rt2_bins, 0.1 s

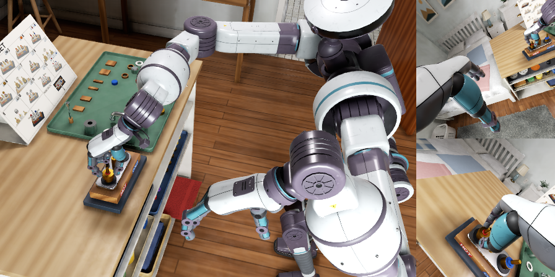R 797 307 945, 0 -1 -100, 98 19 0, 15, tips 19 33 154, 24 83 155, 9 55 87. L 451 679 1228, 1 0 -100, -100 0 -1, 119, tips 21 14 152, 30 -130 154, 6 -130 154. Camera 505 1172 1927, 0 -73 -68, -100 -6 6

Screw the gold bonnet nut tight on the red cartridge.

0 128 128 128 128 128 128 216 128 126 128 128 130 128 128 128 128 128 128 128 128 128 128 0 128 128 128 128 128 128 128 128 128
